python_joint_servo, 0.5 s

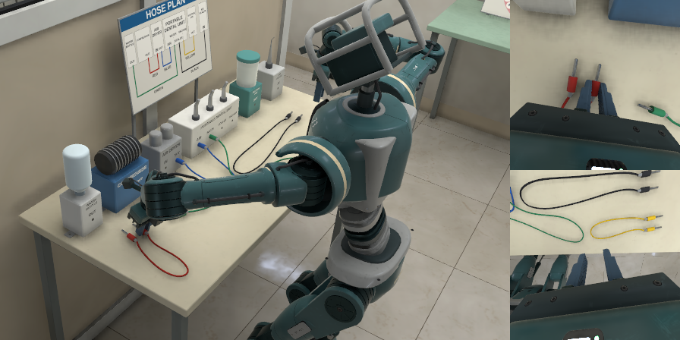R joints 45 97 -35 124 99 -92 19, 322 -403 1026, 6 1 -100, 20 -98 0, 31. L joints 91 52 -122 102 -115 46 -126, 500 262 815, 33 -5 -94, -16 -99 0, 14. Torso joints 397. Base. Camera -397 1269 1977, 40 -72 -57, -84 -53 8
right.servo_j([0.780, 1.697, -0.611, 2.170, 1.723, -1.607, 0.323])
right.gripper.move(0.031)
left.servo_j([1.593, 0.899, -2.134, 1.776, -2.002, 0.808, -2.197])
left.gripper.move(0.014)
torso.move(0.397)
base.move(0.000, 0.000, 0.000)

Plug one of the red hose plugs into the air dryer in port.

right.servo_j([0.779, 1.698, -0.613, 2.169, 1.722, -1.604, 0.322])
left.servo_j([1.683, 0.866, -2.113, 1.843, -1.950, 0.903, -2.135])
left.gripper.move(0.000)
